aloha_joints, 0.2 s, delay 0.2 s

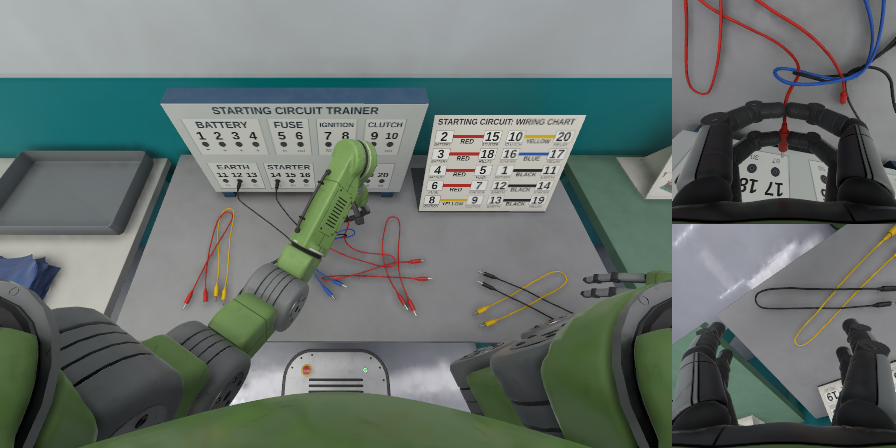R joints 70 7 49 62 67 -153 -66, 253 -646 979, 6 -3 -100, 49 87 0, 126, tips 18 -74 147, 18 74 147, -18 74 147, -18 -74 147. L joints -30 11 35 66 123 138 80, 515 -32 925, 9 2 -100, -25 97 0, 0, tips 18 7 130, 18 -6 129, -18 -10 131, -18 10 131. Torso joints 768. Base. Head 0 60. Camera 99 -3 1597, 50 0 -87, 0 -100 0
[-0.517, 0.189, 0.605, 1.160, 2.155, 2.415, 1.394, 0.00, 0.018, 0.007, 0.130, 0.018, -0.006, 0.129, -0.018, -0.010, 0.131, -0.018, 0.010, 0.131, 1.230, 0.114, 0.856, 1.084, 1.174, -2.667, -1.148, 1.00, 0.018, -0.074, 0.147, 0.018, 0.074, 0.147, -0.018, 0.074, 0.147, -0.018, -0.074, 0.147, 0.768, 0.000, 0.000, 0.000, 0.001, 1.047]

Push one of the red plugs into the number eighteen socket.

[-0.495, 0.443, 0.429, 0.909, 2.383, 2.089, 1.351, 0.00, 0.018, -0.010, 0.117, 0.018, 0.018, 0.110, -0.018, 0.018, 0.109, -0.018, -0.018, 0.110, 1.231, 0.122, 0.827, 1.109, 1.184, -2.677, -1.138, 1.00, 0.018, -0.074, 0.147, 0.018, 0.074, 0.147, -0.018, 0.074, 0.147, -0.018, -0.074, 0.147, 0.770, 0.000, 0.000, -0.001, 0.001, 1.047]
